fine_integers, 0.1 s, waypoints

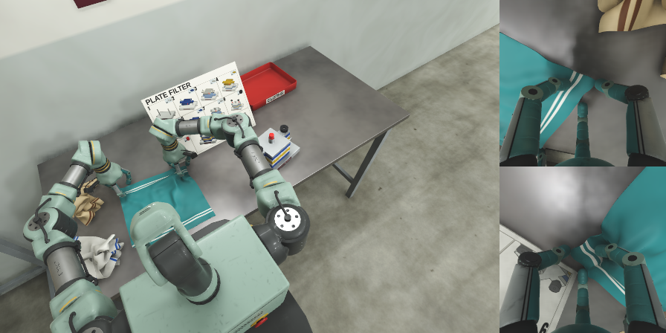R 597 -96 17, 0 0 -100, -18 98 0, 43, tips 0 -30 147, 26 15 147, -26 15 146. L 643 150 17, 0 0 -100, 57 82 0, 44, tips 0 30 146, 26 -15 146, -26 -15 147. Base. Camera -112 -46 913, 50 -27 -82, -54 -84 -5
59660,-9621,1736,-2910,31242,-36,4327,0,-2961,14693,2583,1455,14668,-2562,1493,14641,64328,15020,1673,-9430,-29962,27,4358,0,2987,14634,2552,-1471,14648,-2595,-1514,14664,0,0,0

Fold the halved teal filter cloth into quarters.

59604,-9612,1493,-3001,31236,-110,4287,0,-2972,14692,2594,1462,14663,-2566,1461,14716,64277,15030,1015,-9473,-29933,-46,4358,0,2997,14633,2558,-1487,14643,-2595,-1531,14675,18,45,-1
